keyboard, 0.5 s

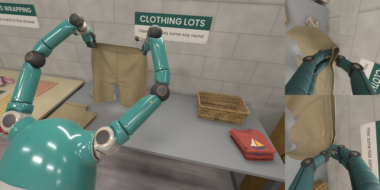R 26 305 1045, -18 61 77, 14 -76 63, 0, tips 0 -6 146, 12 2 147, -12 5 147. L -308 302 1119, 15 71 69, 15 -71 69, 0, tips 0 7 147, 12 -6 148, -12 -5 148. Base. Camera 828, 2 52 85, 100 -4 0

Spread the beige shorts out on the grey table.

B -11 -84 0.2
